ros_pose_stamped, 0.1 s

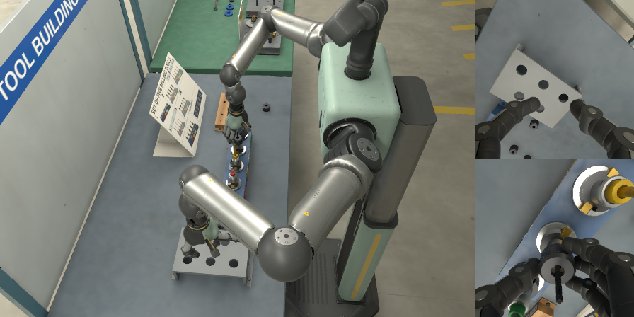R 418 -254 146, 1 0 -100, 77 63 1, 32, tips 0 -23 144, 23 16 145, 0 27 147, -23 17 145. L 452 350 315, 1 0 -100, 85 52 1, 32, tips 0 26 145, 23 -103 129, 0 -24 146, -23 -102 129. Base. Camera 259 891 1346, 9 -65 -75, -99 -9 -5
right_pose: {position: {x: 0.4182, y: -0.2537, z: 0.1457}, orientation: {x: 0.428, y: 0.904, z: 0.003, w: 0.002}}
right_gripper: {position: 0.0325}
right_thumb: {thumb_x: 0.0000, thumb_y: -0.0231, thumb_z: 0.1445}
right_index: {index_x: 0.0230, index_y: 0.0164, index_z: 0.1453}
right_middle: {middle_x: 0.0000, middle_y: 0.0271, middle_z: 0.1468}
right_ring: {ring_x: -0.0230, ring_y: 0.0167, ring_z: 0.1448}
left_pose: {position: {x: 0.4525, y: 0.3500, z: 0.3153}, orientation: {x: 0.489, y: 0.872, z: 0.001, w: 0.004}}
left_gripper: {position: 0.0318}
left_thumb: {thumb_x: 0.0000, thumb_y: 0.0259, thumb_z: 0.1450}
left_index: {index_x: 0.0230, index_y: -0.1029, index_z: 0.1287}
left_middle: {middle_x: 0.0000, middle_y: -0.0236, middle_z: 0.1464}
left_ring: {ring_x: -0.0230, ring_y: -0.1022, ring_z: 0.1294}
base: {forward: 0.0000, left: 0.0000, turn_left: 0.000}

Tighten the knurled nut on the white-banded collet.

right_pose: {position: {x: 0.4179, y: -0.2530, z: 0.1461}, orientation: {x: 0.631, y: 0.776, z: 0.003, w: 0.002}}
right_gripper: {position: 0.0180}
right_thumb: {thumb_x: 0.0000, thumb_y: -0.0126, thumb_z: 0.1412}
right_index: {index_x: 0.0230, index_y: 0.0144, index_z: 0.1443}
right_middle: {middle_x: 0.0000, middle_y: 0.0131, middle_z: 0.1438}
right_ring: {ring_x: -0.0230, ring_y: 0.0158, ring_z: 0.1448}
left_gripper: {position: 0.0323}
left_thumb: {thumb_x: 0.0000, thumb_y: 0.0258, thumb_z: 0.1450}
left_index: {index_x: 0.0230, index_y: -0.1033, index_z: 0.1282}
left_middle: {middle_x: 0.0000, middle_y: -0.0237, middle_z: 0.1464}
base: {forward: 0.0001, left: 0.0002, turn_left: 0.000}
